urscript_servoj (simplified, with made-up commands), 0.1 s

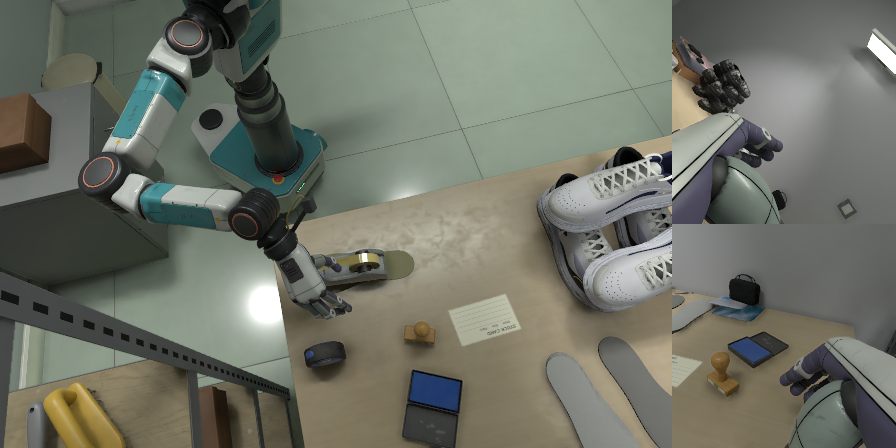R joints 80 80 -59 101 57 -56 84, 645 -450 118, 43 33 -84, 70 -71 8, 69, tips 15 6 122, 21 90 123, 4 89 123, -13 88 119, -28 89 104. L joints 48 50 7 136 70 -51 113, 490 165 390, 24 -96 17, -97 -24 0, 93, tips 15 10 122, 21 -103 119, 4 -105 123, -13 -106 119, -28 -102 98. Torso joints 194. Camera 827 -614 937, -29 30 -91, 83 55 -8
right: servoj([1.3971, 1.3878, -1.0348, 1.7690, 0.9917, -0.9802, 1.4603])
right: rq_move(67)
right: set_thumb([0.015, 0.006, 0.122])
right: set_index([0.021, 0.090, 0.123])
right: set_middle([0.004, 0.089, 0.123])
right: set_ring([-0.013, 0.088, 0.119])
right: set_little([-0.028, 0.089, 0.104])
left: servoj([0.8374, 0.8722, 0.1258, 2.3794, 1.2160, -0.8941, 1.9679])
left: rq_move(0)
left: set_thumb([0.015, 0.010, 0.122])
left: set_index([0.021, -0.103, 0.119])
left: set_middle([0.004, -0.105, 0.123])
left: set_ring([-0.013, -0.106, 0.119])
left: set_little([-0.028, -0.102, 0.098])
set_torso([0.194])

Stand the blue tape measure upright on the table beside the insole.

right: servoj([1.3738, 1.3924, -1.0214, 1.5897, 1.1374, -0.8441, 1.2648])
right: rq_move(84)
right: set_thumb([0.015, 0.007, 0.122])
right: set_index([0.021, 0.085, 0.124])
right: set_middle([0.004, 0.085, 0.123])
right: set_ring([-0.013, 0.084, 0.119])
right: set_little([-0.028, 0.086, 0.105])
left: servoj([0.8386, 0.8723, 0.1248, 2.3790, 1.2155, -0.8943, 1.9683])
